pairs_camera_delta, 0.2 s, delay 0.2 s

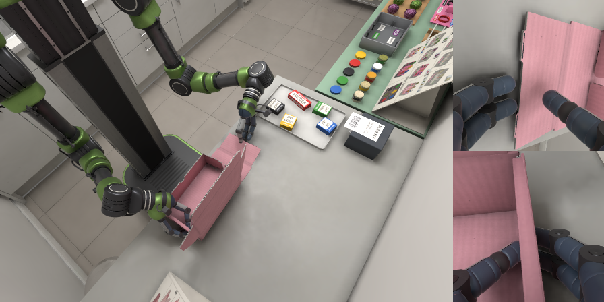R -131 251 819, 62 72 32, -60 69 -39, 3, tips 0 -11 143, 12 9 147, -12 9 145. L 66 -52 960, -10 89 45, -51 34 -79, 24, tips 0 22 145, 12 -21 147, -12 -17 146. Base. Camera 844, -9 -49 -87

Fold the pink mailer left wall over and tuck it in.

R: position x=+2 y=+4 z=+7 rotation rx=-0.8 ry=+1.1 rz=-0.8 grip=-3 thumb thumb_x=+0 thumb_y=+26 thumb_z=-16 index index_x=+0 index_y=-26 index_z=-14 middle middle_x=+0 middle_y=-21 middle_z=-11 | L: position x=-9 y=+8 z=-12 rotation rx=-3.1 ry=-1.8 rz=+1.1 grip=+1 thumb thumb_x=+0 thumb_y=+1 thumb_z=+0 index index_x=+0 index_y=+0 index_z=+0 middle middle_x=+0 middle_y=-3 middle_z=+1 | base forward=+0 left=+0 turn_left=+0.0
